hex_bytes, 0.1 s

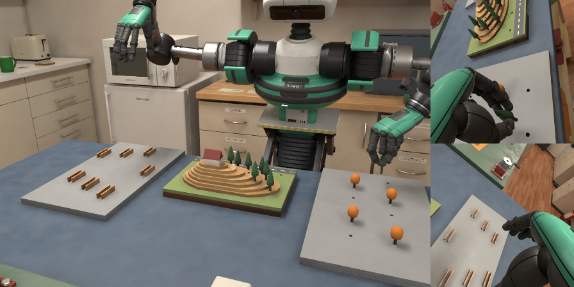R -215 129 1084, -1 100 0, -36 0 -93, 96, tips 15 -12 123, 21 106 124, 4 106 125, -13 107 122, -28 104 102. L 415 369 860, 0 100 0, 99 0 13, 9, tips 15 -34 123, 24 -57 125, 6 -58 125, -10 -40 63, -21 -39 57. Base. Camera 453, -1 35 94, 100 2 0

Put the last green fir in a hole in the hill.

8008008008008008000008008008008008008008008008008008008008008008008296E57CD7FF800776FFF800800800800800800800800800800800800800800800800800800
